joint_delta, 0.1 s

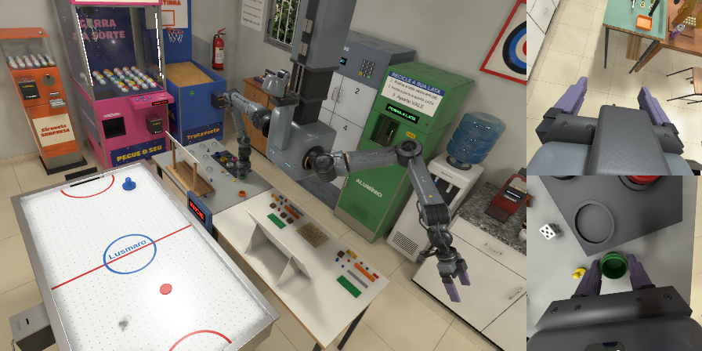R joints -4 92 -98 116 13 -24 -1, -19 -468 24, 0 0 -100, -100 8 0, 47. L joints 54 145 -86 95 -44 -11 148, -50 892 453, -10 70 -71, 99 14 0, 94. Torso joints 544. Base. Camera 968 933 1322, -52 -61 -60, -82 56 13

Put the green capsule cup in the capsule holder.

R496535500530503507495494 L500500500501500500500500 B500500500
